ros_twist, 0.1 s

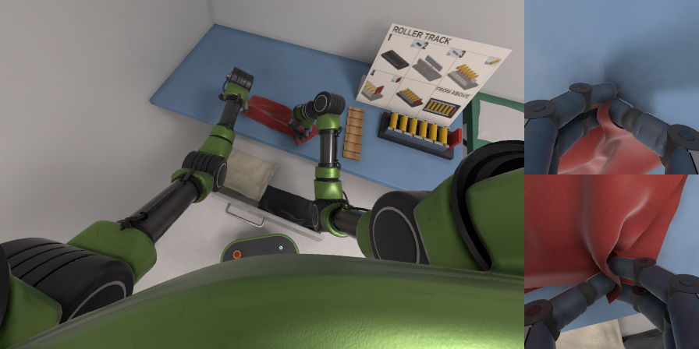R 563 -236 830, 4 -2 -100, -70 -71 -1, 0, tips 0 -5 141, 12 6 144, -12 5 144. L 744 -14 824, 7 -4 -100, 97 22 6, 0, tips 0 1 140, 12 -5 143, -12 -7 145. Base. Head -9 66. Camera 94 -10 1523, 40 -6 -91, -15 -99 0

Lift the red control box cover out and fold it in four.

right_twist: {linear: {x: -0.003, y: -0.006, z: -0.007}, angular: {x: 0.00, y: 0.00, z: 0.00}}
right_gripper: {position: 0.000}
right_thumb: {thumb_x: 0.000, thumb_y: 0.000, thumb_z: 0.000}
right_index: {index_x: 0.000, index_y: 0.000, index_z: 0.000}
right_middle: {middle_x: 0.000, middle_y: 0.000, middle_z: 0.000}
left_twist: {linear: {x: 0.000, y: 0.000, z: 0.000}, angular: {x: 0.00, y: 0.00, z: 0.00}}
left_gripper: {position: 0.000}
left_thumb: {thumb_x: 0.000, thumb_y: 0.000, thumb_z: 0.000}
left_index: {index_x: 0.000, index_y: 0.000, index_z: 0.000}
left_middle: {middle_x: 0.000, middle_y: 0.000, middle_z: 0.000}
cmd_vel: {linear: {x: 0.000, y: 0.000}, angular: {z: 0.00}}
head: {pan: 0.00, tilt: 0.00}
